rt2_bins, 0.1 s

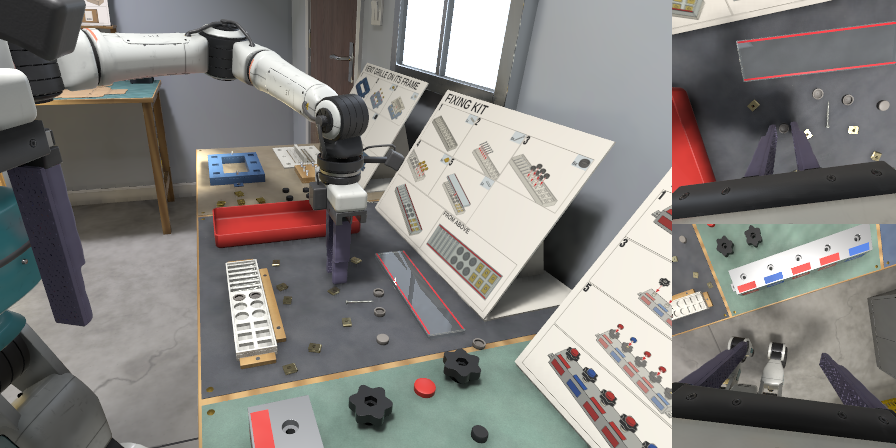R 342 -150 213, 0 0 -100, 0 -100 0, 128. L 477 321 15, 0 0 -100, 43 -90 0, 25. Base. Camera 567 -304 412, -13 89 -44, 99 16 3

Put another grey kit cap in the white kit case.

0 128 128 128 128 128 128 0 128 128 128 128 128 128 234 128 128 128
